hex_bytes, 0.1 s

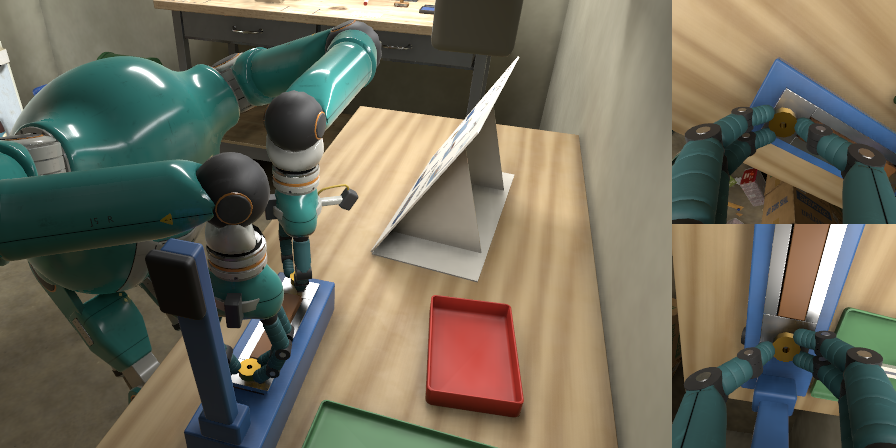R -94 495 455, 0 100 0, 100 0 -3, 16, tips 0 -17 145, 12 17 146, -12 15 146. L -45 496 627, 0 100 0, 21 0 -98, 17, tips 0 18 145, 12 -17 146, -12 -15 145. Base. Camera 588, 1 55 84, 100 -2 0

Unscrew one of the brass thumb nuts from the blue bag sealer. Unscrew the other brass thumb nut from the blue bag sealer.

8048027FF7FF7FE55BFE08008008008008008008008008008008008007FF805552FBD800800800800800800800800800800800800
